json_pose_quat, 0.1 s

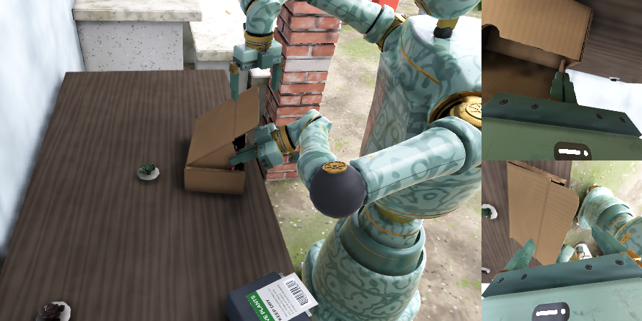R 489 -28 240, -5 3 -100, -86 -51 3, 110. L 529 101 112, 85 0 -52, -4 100 -5, 1. Base. Camera 547 836 721, -3 -77 -64, -100 -2 8
{"right": {"position": [0.489, -0.028, 0.240], "rotation": [0.001, -0.868, 0.496, 0.028], "gripper": 0.110}, "left": {"position": [0.529, 0.101, 0.112], "rotation": [0.488, -0.029, 0.872, -0.014], "gripper": 0.001}, "base": [0.000, 0.000, 0.000]}

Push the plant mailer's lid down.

{"right": {"position": [0.491, 0.003, 0.212], "rotation": [0.002, -0.845, 0.530, 0.066]}, "left": {"position": [0.530, 0.102, 0.107], "rotation": [0.474, -0.029, 0.880, -0.011], "gripper": 0.000}}
